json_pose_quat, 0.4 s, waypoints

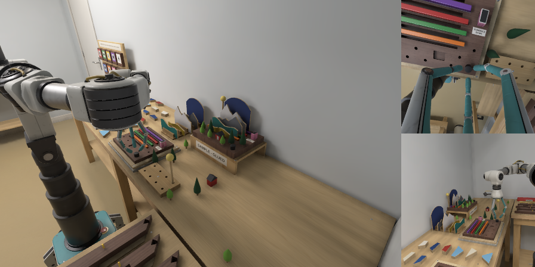R 294 -244 79, 0 0 -100, -32 -95 0, 32, tips 0 -23 199, 19 11 199, -19 11 199. Base. Camera 31 -996 554, 56 67 -48, 76 -65 -2
{"arm": {"position": [0.294, -0.244, 0.079], "rotation": [0.000, 0.987, -0.163, 0.001], "gripper": 0.032, "thumb": [0.000, -0.023, 0.199], "index": [0.019, 0.011, 0.199], "middle": [-0.019, 0.011, 0.199]}, "base": [0.000, 0.000, 0.000]}

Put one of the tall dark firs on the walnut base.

{"arm": {"position": [0.296, -0.247, 0.098], "rotation": [-0.002, 0.986, -0.168, -0.003], "gripper": 0.037, "thumb": [0.000, -0.025, 0.199], "index": [0.022, 0.012, 0.199], "middle": [-0.022, 0.013, 0.199]}}
